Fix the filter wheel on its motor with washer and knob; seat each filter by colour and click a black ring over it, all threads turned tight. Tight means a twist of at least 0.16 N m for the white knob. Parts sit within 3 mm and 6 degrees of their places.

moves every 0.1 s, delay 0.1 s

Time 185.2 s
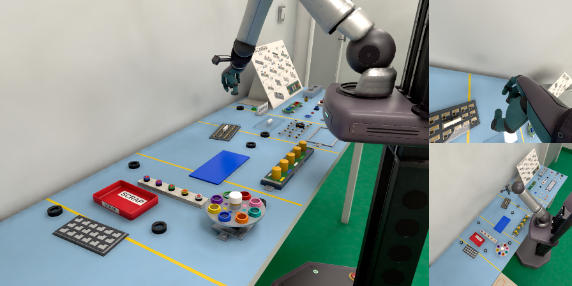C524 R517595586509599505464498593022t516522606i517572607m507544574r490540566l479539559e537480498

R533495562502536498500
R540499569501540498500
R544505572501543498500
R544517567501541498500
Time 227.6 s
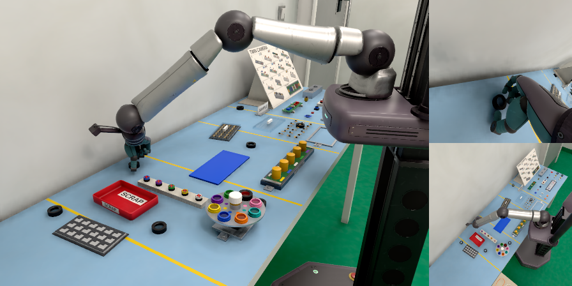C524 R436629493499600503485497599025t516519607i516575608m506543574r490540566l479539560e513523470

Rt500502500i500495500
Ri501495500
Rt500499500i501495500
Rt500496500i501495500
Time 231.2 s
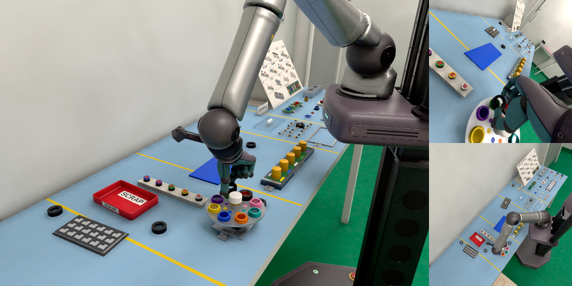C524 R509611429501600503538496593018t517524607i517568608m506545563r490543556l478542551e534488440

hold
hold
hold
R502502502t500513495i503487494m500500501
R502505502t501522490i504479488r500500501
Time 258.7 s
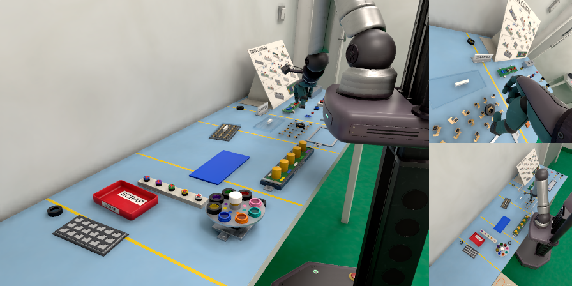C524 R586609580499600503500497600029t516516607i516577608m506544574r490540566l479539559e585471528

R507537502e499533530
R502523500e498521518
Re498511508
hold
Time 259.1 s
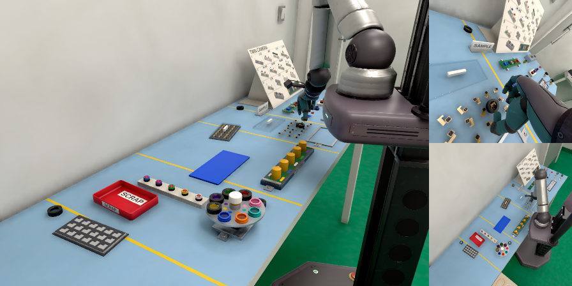C524 R589621581499600503502497600029t516516607i516577608m506544574r490540566l479539559e586483540

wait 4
R500500498
hold
hold
R500499498
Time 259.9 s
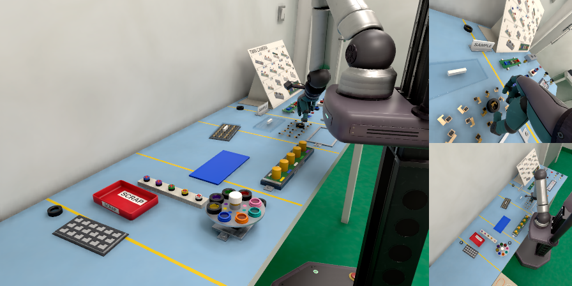C524 R589621581499600504502496600029t516516607i516577608m506544574r490540566l479539559e586484540

hold
R500499499
hold
R500501500
R500509499
R500517499
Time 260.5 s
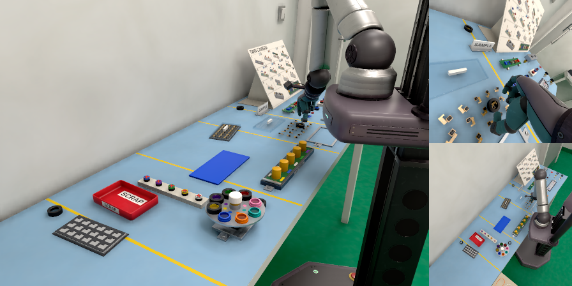C524 R589621581499600504502496600029t516516607i516577608m506544574r490540566l479539559e586484540

R500520499
R500518500
hold
hold
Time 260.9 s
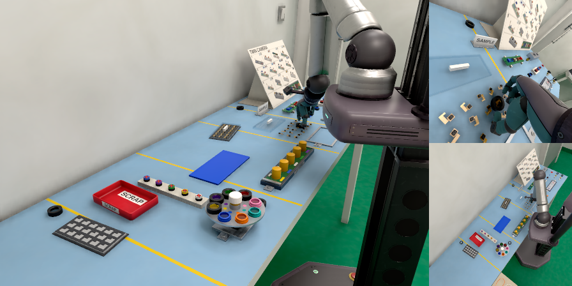C524 R589627581499600503502497600029t516516607i516577608m506544574r490540566l479539559e585489544

R501501499
hold
hold
Rt501506500i501495500
hold
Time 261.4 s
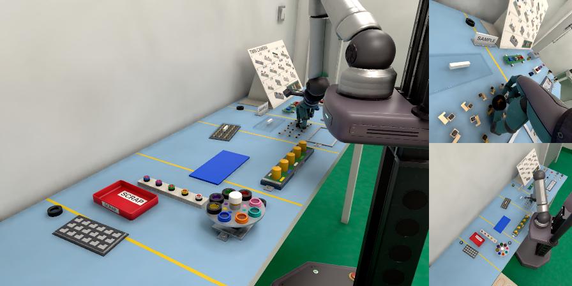C524 R589628581499600503502497600029t516517607i516577608m506544574r490540566l479539559e585491545

R500500499i500495500
Ri500495500
Ri501495500
Rt500501500i501495500
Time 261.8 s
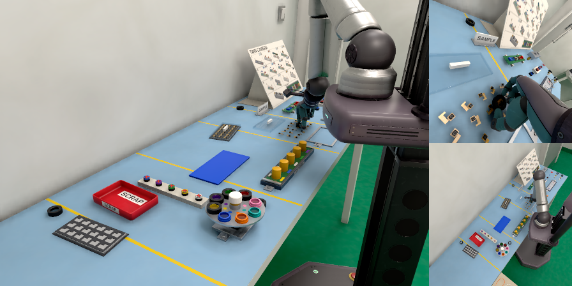C524 R589628581499600503502497600019t517522607i517570608m506544574r490540566l479539559e585491545

Rt499496500i500497500
Rt500503498i500497498r500500499
R500499499m500500498r500500498l500500498
R500494499t500506499i500497499m500500497r500500497
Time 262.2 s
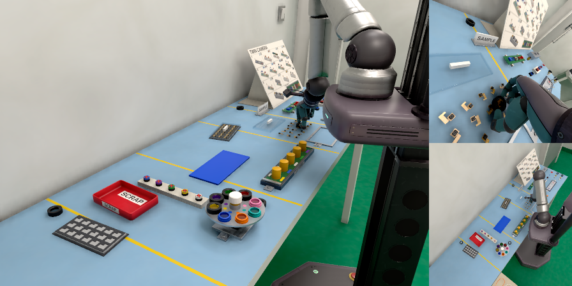C524 R589628581499600504502497600019t517522607i517567608m506544574r490540566l479539559e585491545

R500488499t500505499i501495499m500500497r500500497l500500497
R501479499i501493498m500500497r500500497
R500471499t500506498i501493497m500500497l500500498
R498460498t500507498i501492497m500500497r500501498l500501498
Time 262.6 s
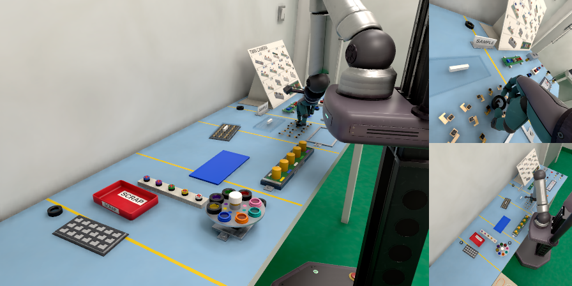C524 R589624581499600504502496600017t517523607i517568608m506544570r491540562l479539556e585488543

R493450496
R480443488t501508497i502491497m500500497r500501498l501501498
R465442479
R449453469t501510496i502490496m500500497r499501497l500501498
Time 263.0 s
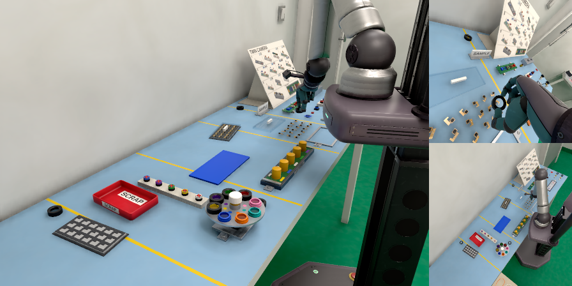C524 R587611580499600504502496600017t517523607i517567608m506544567r491541560l479540554e584475532

R438468462
R432484456
R431493452i501489495m500501498r500501498l500501498e443496443
R432498448e445501439
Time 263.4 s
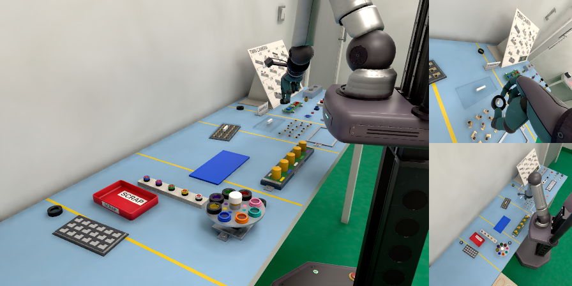C524 R565598567499600504502496600017t517524607i518568608m506544564r490542558l478541552e570464511

R434499446e449504433
R438500444e455507427
R441499444e463509425
R444499442e477507432
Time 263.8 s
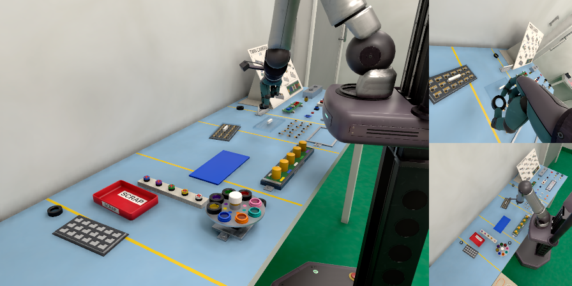C524 R543598550500600504502496600018t517524607i517568608m506545563r490542556l478542551e552465491

R447499440e491502449
R450500435e502498466
R453500431e505497477
R456500428e504498480
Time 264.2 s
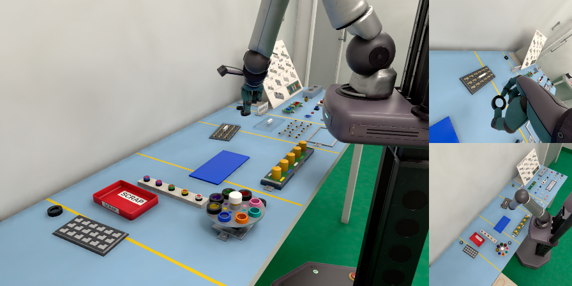C524 R525597531499600504502496600018t517524607i517568608m506545563r490542556l478542551e547467472

R460500426e501500480
R464500423e499503479
R468500422e498505477
R473500421499489499500e502503474
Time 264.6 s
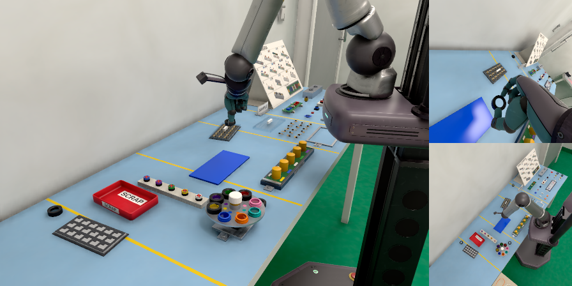C524 R511597506499600504502496600018t517524607i517567608m506545563r490542556l478542551e547466465

R477500421499473499500
R481499420499457500500
R485499420499448500500
R490499419499443501500
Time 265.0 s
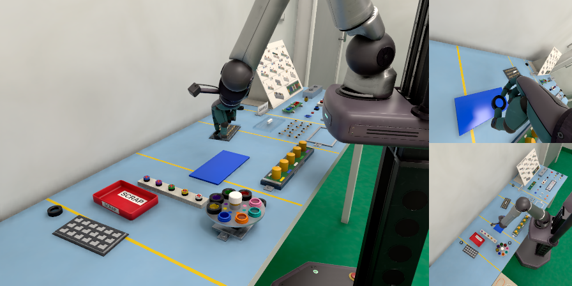C524 R503597480499600504471496596018t517524607i517567608m506545563r490542556l478542551e549467456

R494500418500441500500
R498500417500441500500
R501500416499442500500
R504500416499443500500
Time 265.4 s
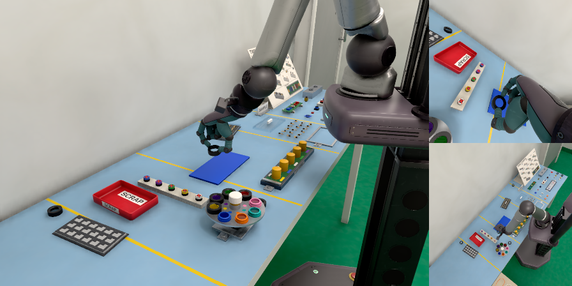C524 R499597453497600503418496558018t517524607i517567608m506545563r490542556l478542551e555465448

R507499416499444500500
R510501418499445500500
R513505419499447500500
R513512430499455500500
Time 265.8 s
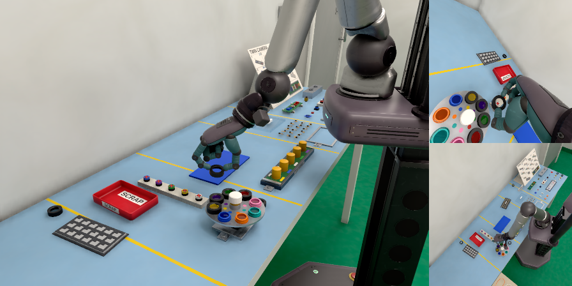C524 R501598425497600501400497498018t517524607i517567608m506545563r490542556l478542551e557465446

R511520444499465500500
R507525464499477501500
R504527482
R502524495
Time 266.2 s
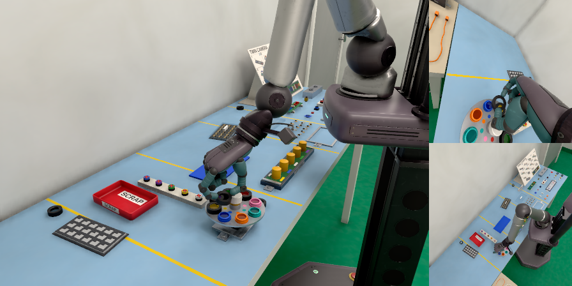C524 R504604407497600500408497460018t517524607i517567608m506545563r490542556l478542551e549470446

R501520500499499500500
R501513501
hold
hold
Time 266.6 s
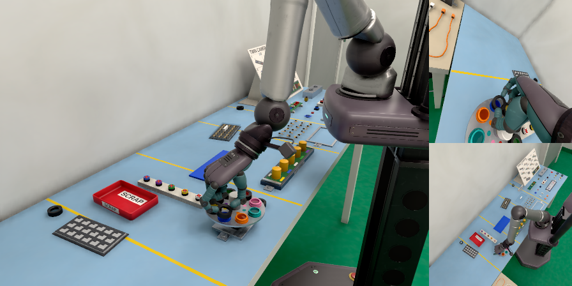C524 R504611406497600499409497458018t517524607i517567608m506545563r490542556l478542551e542476445

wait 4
R501499502
hold
R501499502
hold
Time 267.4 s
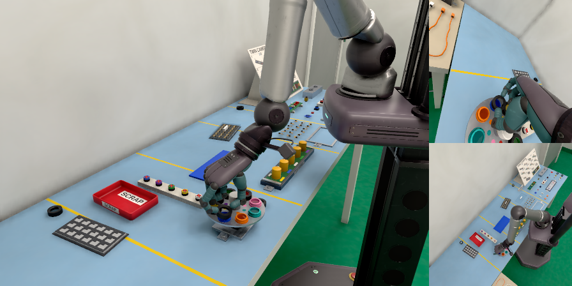C524 R504611406497600499409497458018t517524607i517567608m506545563r490542556l478542551e541477445

hold
R501499502496500497500t502513495i503486494m500500501r500501500
R500500502493500493500t503522490i505479488r500500501l500499501
R500501503490500490500t504530484i506473481
R500501503490500490500r499500500
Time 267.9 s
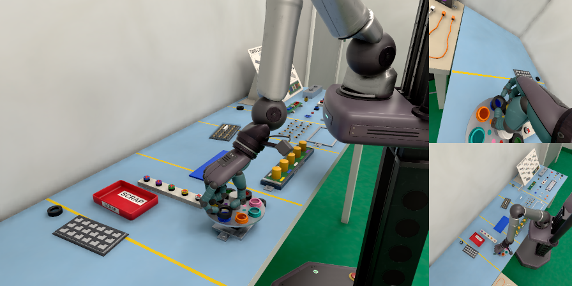C524 R504611406501600494409499458017t517524608i517567608m506545563r490542557l478542551e539477449

R501502502493500493500t504531483i507472481
R501503501496500496500m500500499r500501499l501501499
R501505501
R501507501
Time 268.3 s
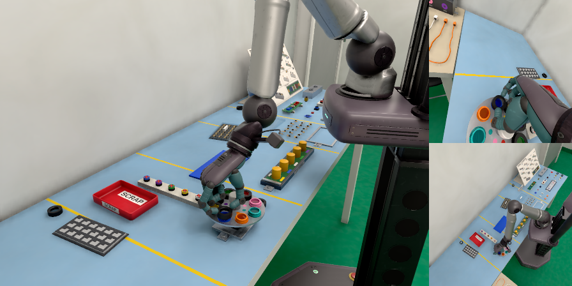C524 R504612406509599487409502458017t517524608i517568608m506545563r490543556l478542551e535479458

R501511501
R501513501
R501515501
R501518501
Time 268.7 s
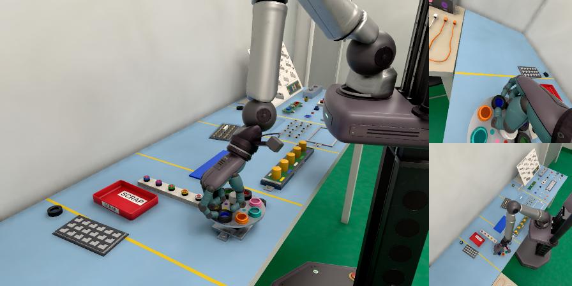C524 R505614406509599487409503458017t518524607i517568608m506545563r490543556l479542551e533481458

hold
R500515501
R499508501500501500500t502529487
R498501501499503500500
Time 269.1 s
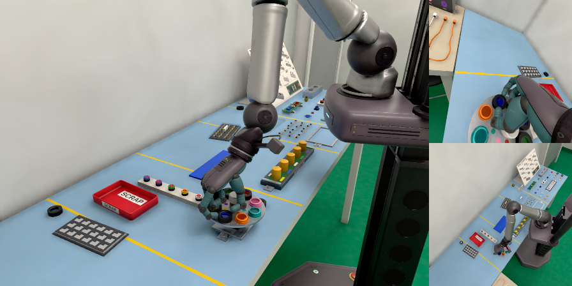C524 R505615407508599487409502459018t518525605i517569607m506545563r490543556l479542551e532482458

R498497501
R499495502499502500500
R499494501
Rt503530485
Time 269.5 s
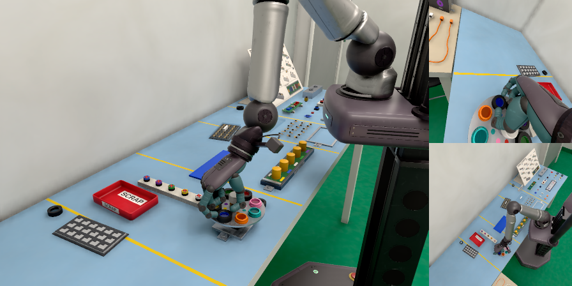C524 R505614407509599486408503461017t517525607i517568608m506545563r490543556l479542551e533481457

R499496501
hold
Rt504530483
R499497501
Rt501517493i503483492
Rt499500500i500499500
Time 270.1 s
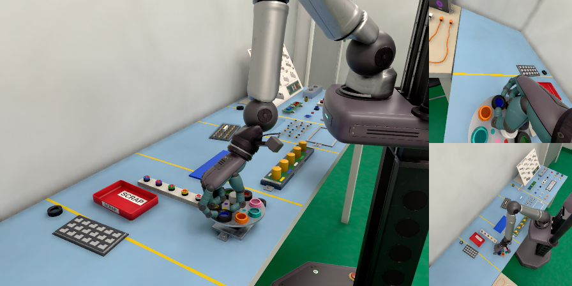C524 R505614407509599486408503462017t517525608i517568608m506545563r490543556l479542551e533481457

Rt500498500i500502500
Rt499496500i499505500
Rt499491500i499511499m500499503r500499502l500499501
Rt497491500i499512499m500499507r500500504l501497503
Rt497493499i499512499m500499508r500499504l500499504
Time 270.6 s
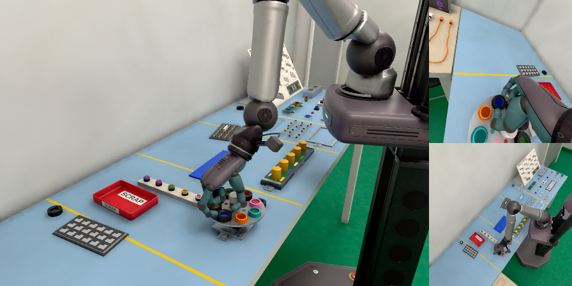C524 R505614407509599486408503462022t518520608i517569608m506545563r490543556l478542551e533481458

Rt497496498m500499507r500497504l500499503
Ri500499500m500500505r500497504l499501504
Rt498500498r500498504l500499504
R501496501t498500498r500500502l501499504
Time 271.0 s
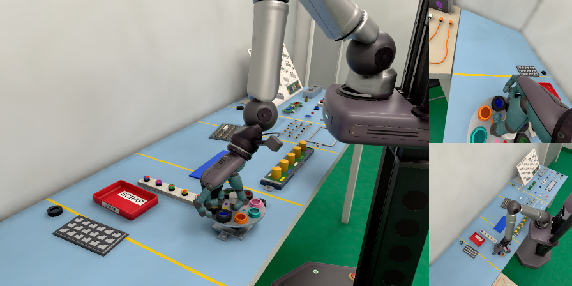C524 R504614407508599486408502462033t516514607i516580607m506543572r490540562l478540555e533480458

R501492501t498500498i500498500m500500501r500500502
R500485501t498500498
R501479501r500501501
R501471508t499500498r500501501
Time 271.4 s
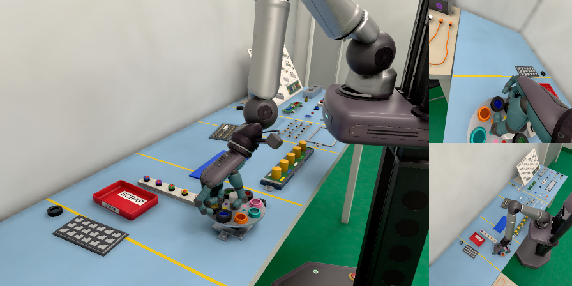C524 R504612407508599486408502462030t515515607i516577607m506543574r490539565l479539559e535479458

R501464519t501500499
R499465539501500500500t502500500
R498473560501500501500t502500500
R497484577
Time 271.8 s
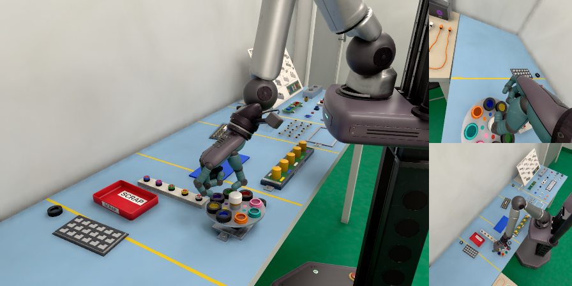C524 R504601411508599486408502461028t515517607i516577607m506543574r490540566l479539559e543470463

R498492585501500501500
R499496587501500501500
R500499587501500501500
R501500588501500501500
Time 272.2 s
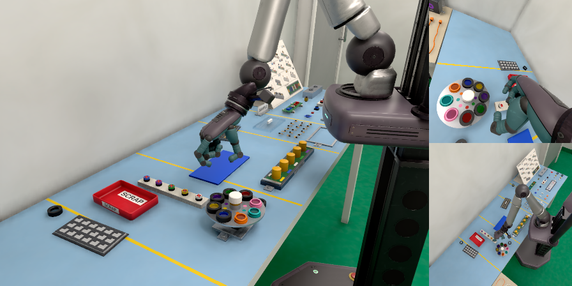C524 R503597438507599487408501462028t516517607i516577607m506543574r490540566l479539559e548467487

R501500589502500502500
R502499589
R503499589
R503499589501500501500
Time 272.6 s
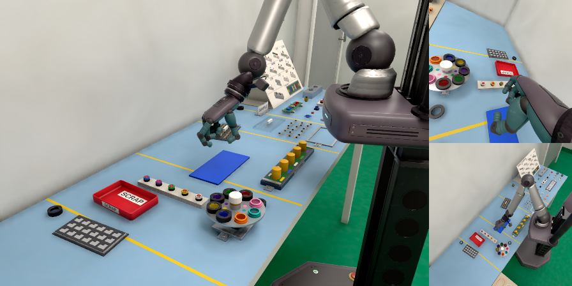C524 R504598466506599489408501461028t516517607i516577607m506543574r490540566l479539559e560471515

R505500589501500501500
R505499589502501502500
R507499589e569541546
R508499588502501502500e564541536
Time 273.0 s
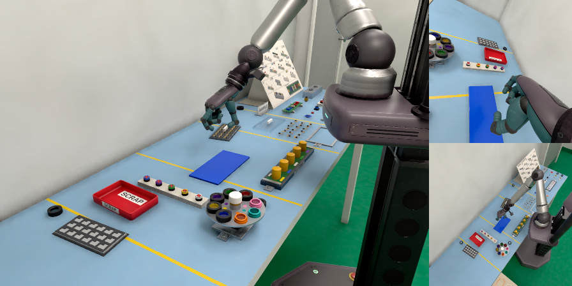C524 R505598495504599490408500461028t516517607i516577607m506543574r490540566l479539559e582483539

R509500588e557541529
R510500587e550540523
R510500587501500501500e542540518
R511500586502506501500
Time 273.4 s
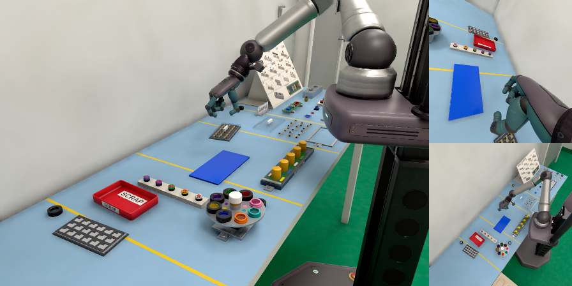C524 R508597524503600492408499461028t516517607i516577607m506543574r490540566l479539559e603496550

R512500586502517501500
R513500585502531501500
R514499585502542501500
R515499585503549501500
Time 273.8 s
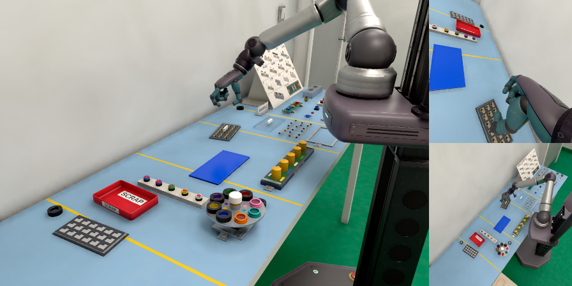C524 R511598553500600493403499476028t516517607i516577607m506543574r490540566l479539559e612503552

R516499584503552500500
R516500584503554500500
R517499584503554500500
R517498585503554500500
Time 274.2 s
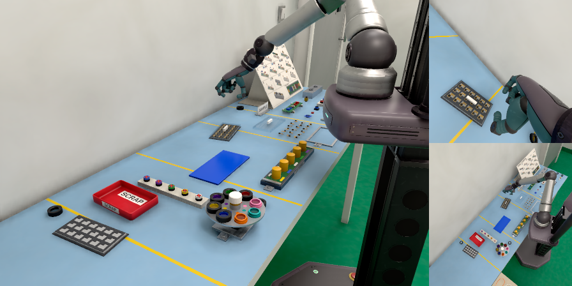C524 R517598581498600495405499532028t516517607i516577607m506543574r490540566l479539559e608493547

R518497585503554499500
R519497585503554499500
R519497585504554499500
R518505581504551498500
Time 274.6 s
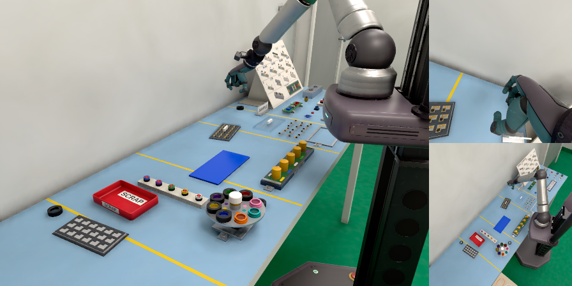C524 R524600609497600498441500580028t516517607i516577607m506543574r490540566l479539559e583485541

R516520574504547498500
R511535557504537498500
R506545537503524499500
R502546518503513499500
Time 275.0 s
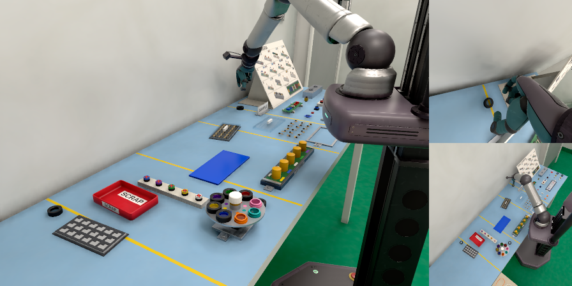C524 R530605634499600501491499600028t516517607i516577607m506543574r490540566l479539559e555500539

R501542506
R500531500
R500517499
hold
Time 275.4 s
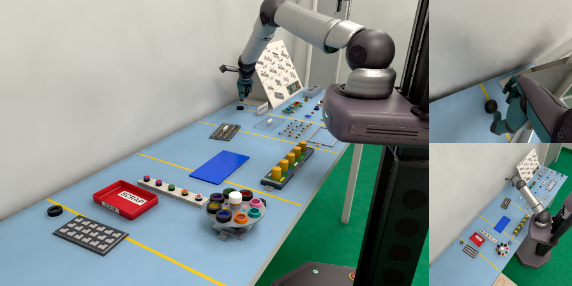C524 R531619639500600503502497600028t516517607i516577607m506543574r490540566l479539559e548516540

R500501499
hold
hold
hold
hold
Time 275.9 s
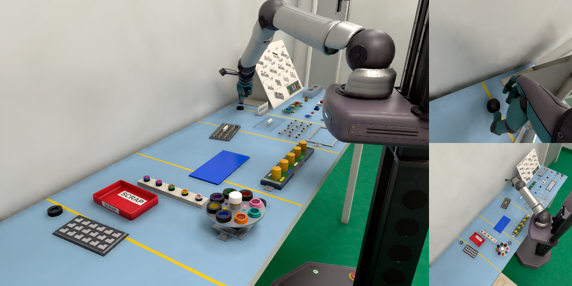C524 R531621639500600504502496600028t516517607i516577607m506543574r490540566l479539559e548518540

R501498498
hold
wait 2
R501508498
R501516497
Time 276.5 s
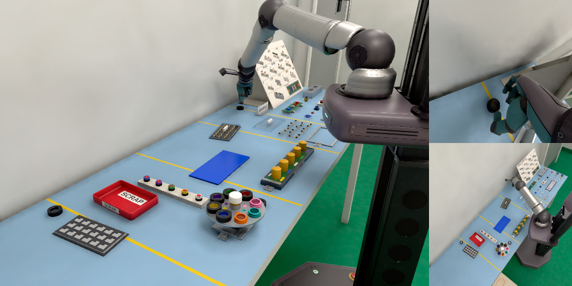C524 R531621639500600504502496600028t516517607i516577607m506543574r490540566l479539559e548517540

R501521497
R501518498
R501511499
hold
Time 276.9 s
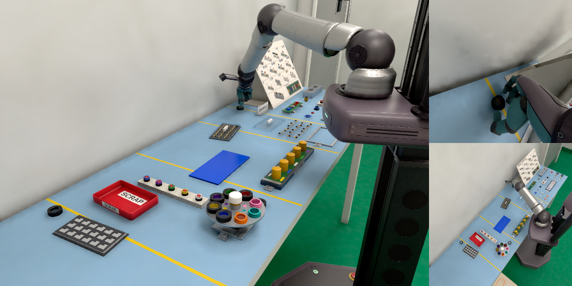C524 R531627639500600503502497600028t516517607i516577607m506543574r490540566l479539559e547522541

hold
hold
Rt501505500i501495501
hold
Ri500495500
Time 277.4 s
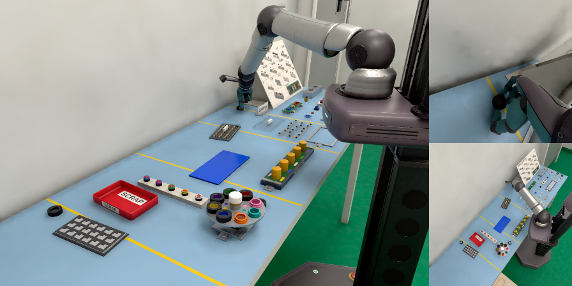C524 R531628639500600504502496600025t516519607i517574608m506543574r490540566l479539559e547523541

Rt500503500i500495500
Ri501495500
Ri501495500
Ri500499500
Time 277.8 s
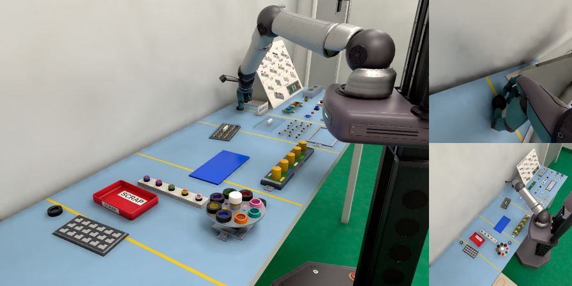C524 R531628639500600504502496600018t517523607i517568608m506543574r490540566l479539559e547523541

Rt500502499i500497499m500500499r500500499
R501498499t500503498i500497498m500500497r500500498l500500498
R501490499t501505498i501495498r500500497
R501479499i501494498m500500497r500500497l500500497
